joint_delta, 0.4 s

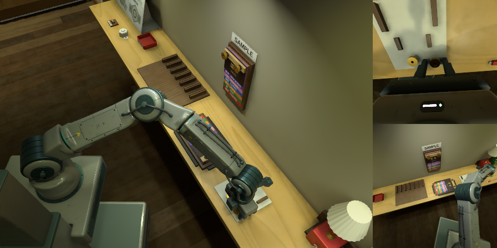R joints 69 66 -56 74 55 68 -67, -27 -622 14, 0 0 -100, -88 -48 0, 40. Torso joints 471. Base. Camera -407 -466 984, 61 2 -79, 1 -100 -1

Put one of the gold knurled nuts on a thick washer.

R500501501500500499500460 B500500500
